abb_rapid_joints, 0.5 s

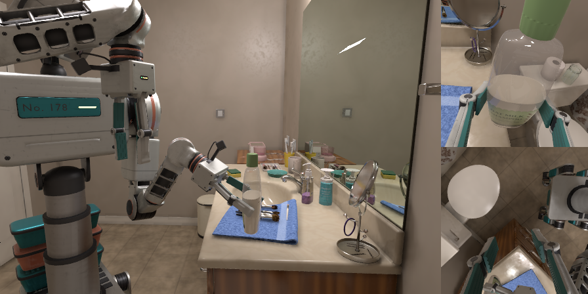R joints 101 0 -74 77 -134 138 103, 488 53 334, 0 0 -100, -97 -26 0, 60. L joints 5 -9 -1 136 124 97 -20, 556 355 163, 79 35 -50, 40 -91 -1, 79. Torso joints 327. Camera 1011 -159 428, -74 65 -15, 66 75 -1
T_ROB_R: MoveAbsJ [101.3,-0.4,-74.4,77.3,-134.1,137.6,103.4], vmax, fine, tool0;
T_ROB_R: g_MoveTo 60.2;
T_ROB_L: MoveAbsJ [4.6,-9.0,-0.6,135.9,124.0,96.6,-20.1], vmax, fine, tool0;
T_ROB_L: g_MoveTo 79.1;
Set_torso [327.2];

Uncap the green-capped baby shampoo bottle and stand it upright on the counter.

T_ROB_R: MoveAbsJ [101.9,-2.6,-76.4,67.9,-134.2,135.4,114.1], vmax, fine, tool0;
T_ROB_L: MoveAbsJ [1.8,-8.8,-17.2,134.5,126.1,94.7,-18.1], vmax, fine, tool0;
T_ROB_L: g_MoveTo 69.9;
